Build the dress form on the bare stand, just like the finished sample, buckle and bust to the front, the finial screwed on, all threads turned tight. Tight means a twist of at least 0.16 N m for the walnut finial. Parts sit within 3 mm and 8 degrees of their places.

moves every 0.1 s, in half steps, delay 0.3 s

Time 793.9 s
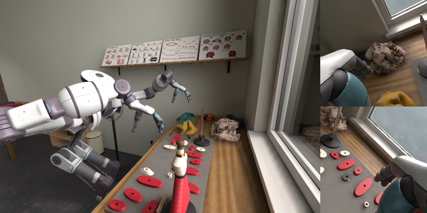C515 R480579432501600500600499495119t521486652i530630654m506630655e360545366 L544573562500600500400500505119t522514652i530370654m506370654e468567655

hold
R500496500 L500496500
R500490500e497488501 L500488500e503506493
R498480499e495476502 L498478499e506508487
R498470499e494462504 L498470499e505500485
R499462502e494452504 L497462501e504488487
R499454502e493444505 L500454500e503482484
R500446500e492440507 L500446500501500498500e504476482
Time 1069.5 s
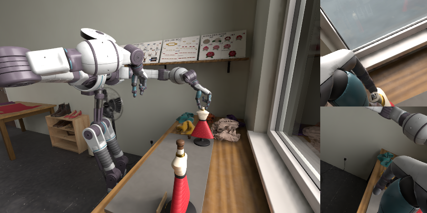C515 R466537474484598507543500590031t522522654i521594655m509554592e380497374 L576572504493598484408500538011t522466653i524424655m509444579e508517630

L501464498t500510500i498488500m500502509
L500472500t500506500i499492500m500501509e503480499
L500486500t499502500m500499507
Lt500499500m500499505
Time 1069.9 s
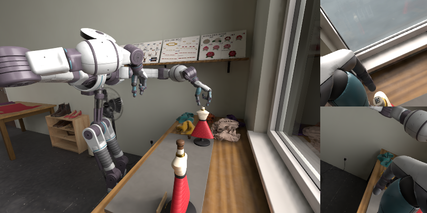C515 R465537474484598507543500590031t522522654i521594655m509554592e380497374 L576565505494598483408501538023t522474653i523414655m509447583e508514630

hold
Lt500499500
hold
hold
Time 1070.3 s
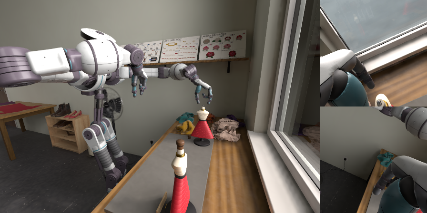C515 R465537474484598507543500590031t522522654i521594655m509554592e380497374 L576563505494598483408500538029t521477653i522408655m509446592e508512630

Lt500501500i500498500m500500501
Lt500509502i501489502m499498514
Lt500522501i505478501m498488538
Lt500530499i506470499m499453555
Lt500526497i507475497m501429543
Lt500517497i507486497m502448521
Lm502471502
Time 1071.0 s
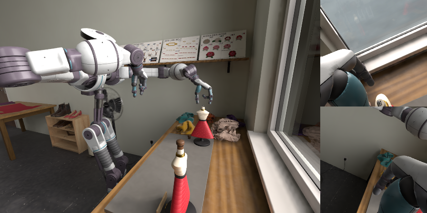C515 R465537474484598507543500590031t522522654i521594655m509554592e380497374 L576563505494598483408500538046t521486655i524395657m508444611e508512630

Lm501488499
hold
Lm500496500
L501498503t500492501i501500499m500507500
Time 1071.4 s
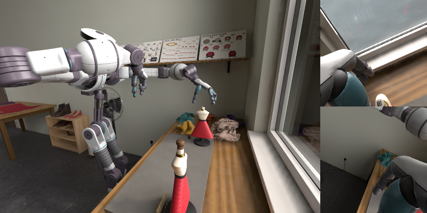C515 R465537474484598507543500590031t522522654i521594655m509554592e380497374 L576563505494598483408500538116t521513652i532373655m509380655e508512630

L503498508500498500500t500488501i501504499m500511500
L507498514502496501500t500487501i501506499m500513500
L508502520502494501500t500489500i500506498m500511500
L510508525500494500500t500489500i500507499m500510500
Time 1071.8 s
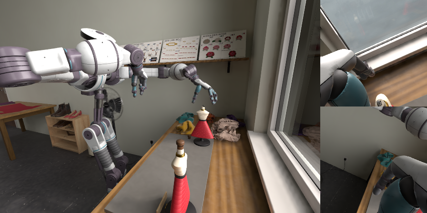C515 R465537474484598507543500590031t522522654i521594655m509554592e380497374 L576563505494598484408500538117t521512652i533376656m509372654e508512630

L512516530501492498500t500489500i500508500m500510500
L510526536503488499500t500489500i500510500m500511500
L508538539504484500500t500489500i500510500m500511500
L503550541504482500500t500489500i500511500m500511500e492514521
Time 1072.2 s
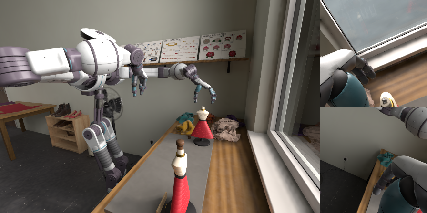C515 R465537474484598508543500590031t522522654i521594655m509554592e380497374 L578563508494599484406500535089t522496653i533385654m509388654e507512632

L497556539505480498500t500491500i500511500m500505500e493516519
L492556531505478498500t500498500i500506500m500505500e494518513
L489562528504478500500t500499500i500505500m500504500e495524506
L484562524504478500500t500502500i500500501m500499500e495526502
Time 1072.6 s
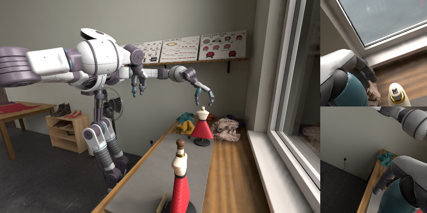C515 R465537474484598508543500590031t522522654i521594655m509554592e380497374 L579570516496599486403500525062t521482653i534398654m509402654e506515636

L478566518507476499500t500496500i500503500m500501500e498528495
L475566510507476499500t499500500i500501500e502528487
L473564505506476501500t500499500i500502499m500501500e501530483
L474562503506476501500t500493499i500505499m500503499e503530479
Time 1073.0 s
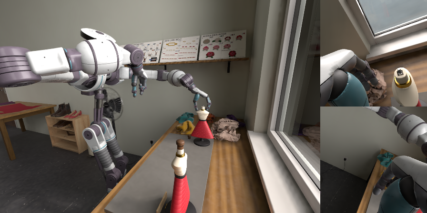C515 R465537474484598507543500590031t522522654i521594655m509554592e380497374 L577582522498599488400500510053t522479653i533405655m509406654e505519638

L472560502506476501500t500499500i500501500m500501500e502530477
L469566501506476501500t500497500i500501500m500502500e502534472
L470560499506476501500t500502501i500499501m500499501e501534470
L467564495506476501500e500536467
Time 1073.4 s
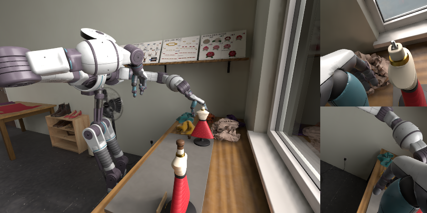C515 R466537474484598507543500590031t522522654i521594655m509554592e380497374 L572595524500600491400500493048t521476653i533408654m509407654e505525636

L468566493506478501500t500502500e501538465
L468562493504478500500e500536467
L470560493504480500500
L469558494505482503500
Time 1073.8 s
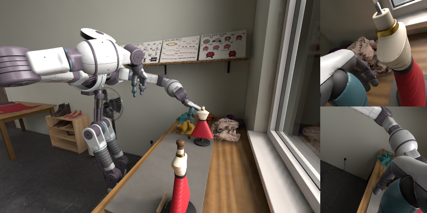C515 R465537474484598507543500590031t522522654i521594655m509554592e380497374 L567606525501600495403499478046t521475653i534408655m509408654e505532630

L474550494504486502500
L479540497502490501500
L484532497502492501500
L486526498502494501500e499510484
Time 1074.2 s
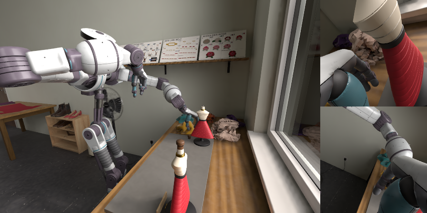C515 R465537474484598507543500590031t522522654i521594655m509554592e380497374 L560620523501600498408500462048t521476653i534408655m509408655e505540624

L490522498502494501500
L496514500
hold
L500502500
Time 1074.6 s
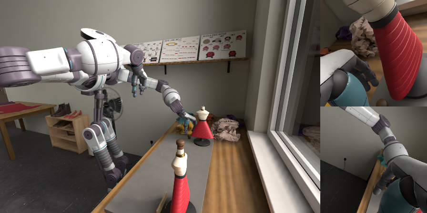C515 R465537474484598507543500590031t522522654i521594655m509554592e380497374 L556628523500600499410500456048t521476653i534408655m509408655e504545620

hold
hold
L499510497t500496500i500505500m500504500
L497520496t500495500i500506500m500505500
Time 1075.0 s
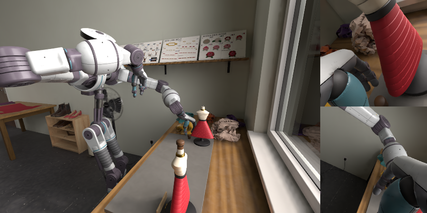C515 R465537474484598507543500590031t522522654i521594655m509554592e380497374 L555629523500600500411500455048t521476653i534408655m509408655e504546619

L497528496t500495500i500507500m500505500
L500526500t500496500i500507500m500505500
L502522501t500496500i500507500m500505500
L500516500t500496500i500507500m500505500
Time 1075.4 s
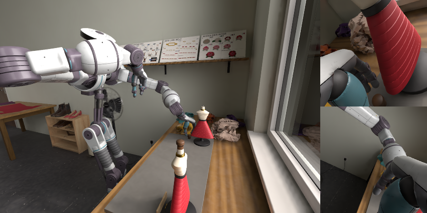C515 R465537474484598507543500590031t522522654i521594655m509554592e380497374 L555632522500600500411499455040t521473653i534413655m509412655e503547619

L500510500t500496500i500507500m500505500
L500504500t500496500i500507499m500505500
Lt500496500i500507499m500505500
Lt500501500i500501500m500505500
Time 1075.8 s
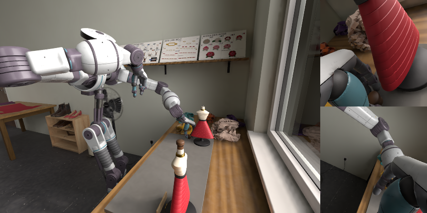C515 R465537474484598507543500590031t522522654i521594655m509554592e380497374 L555636522500600500411500455028t522468653i534422655m509418655e502549618

Lm500505500
Lt500498500i499502500m500501500
Lt501490498i499505498m500502498
Lt501485497i499508498m500504498
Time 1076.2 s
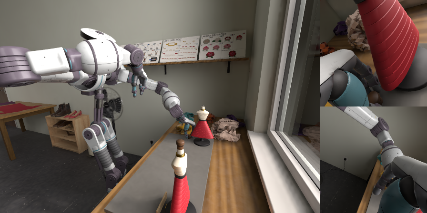C515 R465537474484598507543500590031t522522654i521594655m509554592e380497374 L555636522500600500411500455022t521467654i534426655m509423655e502550618

Lm500505498
hold
Li499508497
hold
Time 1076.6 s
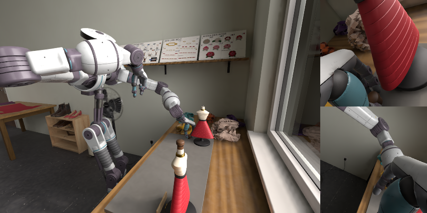C515 R465537474484598507543500590031t522522654i521594655m509554592e380497374 L555636522500600500411500455020t521466653i534426655m509424654e502550618

L500498500
L500490500
L500476500e507484503
L500456500e510472507
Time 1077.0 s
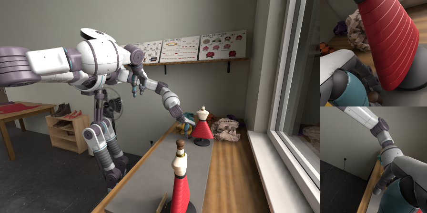C515 R465537474484598507543500590031t522522654i521594655m509554592e380497374 L555636522500600500411500455020t521466653i535427655m509424654e502550618

L501438503e510466511
L505418504e510460516
L506406505e512454517
L512396508t502486497i498507498m499505498e512448517
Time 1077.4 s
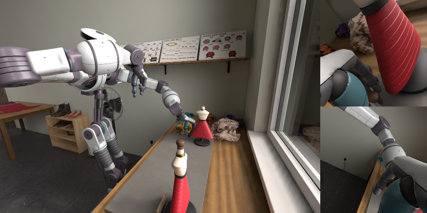C515 R466537474484598507543500590031t522522654i521594655m509554592e380497374 L555630522500600500411500455020t521466653i535427655m509424654e503547619

L516394508t503484496i498508497m499506497e513446515
L520394505t503483495i498509497m499507497e511446510
L521398501t503482495e512448503
L525394494i498510497e512446494
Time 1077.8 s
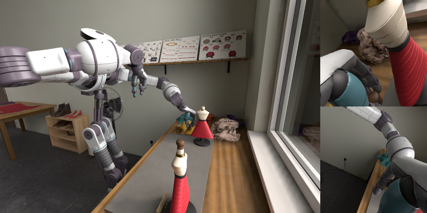C515 R465537474484598508543500590031t522522654i521594655m509554592e380497374 L557611524500600499411500455019t521465653i534427655m509424654e506538622

L528396487e513446486
L531398477e514448476
L530402470e514450467
L527406462e513452460
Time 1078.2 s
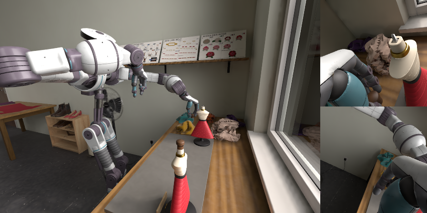C515 R465537474484598507543500590031t522522654i521594655m509554592e380497374 L561590523500600499411500455019t521465653i535426655m508425654e508527624

L526412459e511452454
L522426459
L517442464
L514464471
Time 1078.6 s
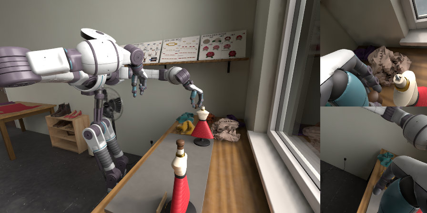C515 R466537474484598507543500590031t522522654i521594655m509554592e380497374 L567570517500600500411499455019t521465653i535426655m508425654e510517617

L513478477
L507490486
hold
L500500500
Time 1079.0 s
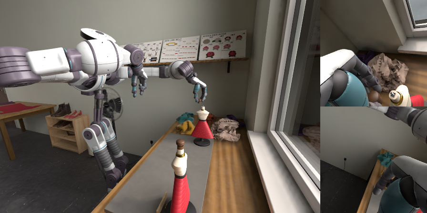C515 R465537474484598507543500590031t522522654i521594655m509554592e380497374 L570560511499600500411499455019t521465653i535426655m508425654e512510609

hold
hold
L504502495
L510502489
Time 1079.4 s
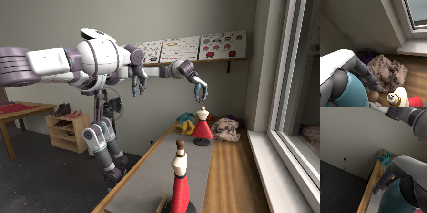C515 R466537474484598507543500590031t522522654i521594655m509554592e380497374 L571558509500600500411500455019t521465653i535426655m508425654e512510607

L515504483
L517504477
L516506481t502483496i497511496m500506498
L513508486
